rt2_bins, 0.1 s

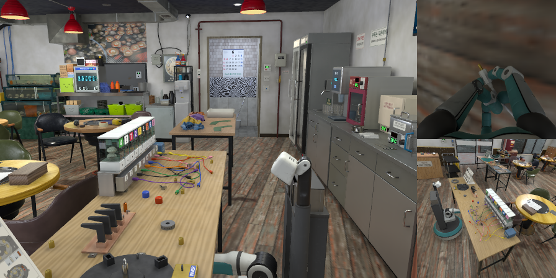R 564 -196 29, -41 -31 -86, 68 52 -51, 39, tips 0 28 100, 14 -1 145, 16 22 108, -16 22 109, -13 -2 144. Base. Camera 141 1248 1418, 11 -97 -21, -99 -12 -1

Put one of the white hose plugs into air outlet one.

0 120 117 138 128 128 128 193 128 128 128 128 128 128 128 128 128 128 128 128 128 128 128 128 128 128
